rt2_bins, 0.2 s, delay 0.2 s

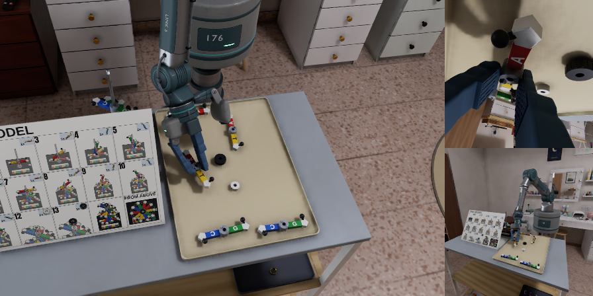R 636 -151 46, 61 21 -76, -33 95 0, 22. Base. Camera 1232 -298 962, -57 19 -80, 21 97 8

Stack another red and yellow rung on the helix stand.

0 106 127 159 128 128 154 255 128 128 128
